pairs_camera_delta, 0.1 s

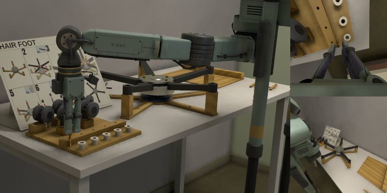R -212 82 1332, -3 96 26, 54 24 -81, 20. Base. Camera 513, 3 -96 -26

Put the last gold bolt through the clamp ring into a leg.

position x=-2 y=+8 z=+4 | base forward=+0 left=+0 turn_left=+0.0
